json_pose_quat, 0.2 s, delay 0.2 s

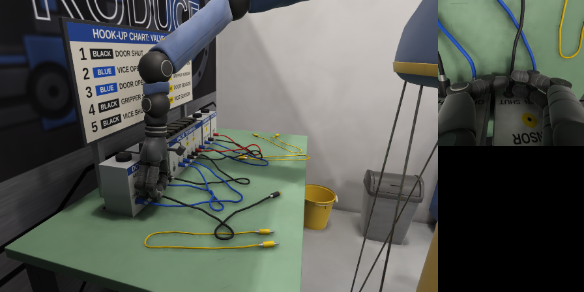R 836 -104 887, 6 14 -99, 26 95 15, 4, tips 0 -15 159, 15 10 160, -15 13 161. Base. Camera 673 595 1287, -3 -94 -33, -100 3 0
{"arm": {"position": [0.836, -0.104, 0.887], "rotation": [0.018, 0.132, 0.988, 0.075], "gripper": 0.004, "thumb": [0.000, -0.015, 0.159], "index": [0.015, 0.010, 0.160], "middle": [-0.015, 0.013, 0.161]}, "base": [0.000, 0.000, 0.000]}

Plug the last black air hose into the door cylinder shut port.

{"arm": {"position": [0.842, -0.107, 0.888], "rotation": [0.019, 0.132, 0.988, 0.075], "gripper": 0.000, "thumb": [0.000, 0.007, 0.144], "index": [0.015, -0.009, 0.148], "middle": [-0.015, -0.006, 0.149]}}
